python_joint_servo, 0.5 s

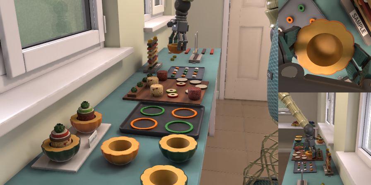R joints 162 2 -31 122 24 -39 -73, 566 -452 139, 13 6 -99, 42 -91 0, 100. Torso joints 424. Camera 572 1181 431, 12 -94 -32, -99 -12 -4
arm.servo_j([2.819, 0.027, -0.537, 2.136, 0.418, -0.677, -1.275])
arm.gripper.move(0.100)
torso.move(0.424)

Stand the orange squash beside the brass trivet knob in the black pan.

arm.servo_j([2.844, -0.050, -0.449, 2.196, 0.476, -0.664, -1.223])
arm.gripper.move(0.096)
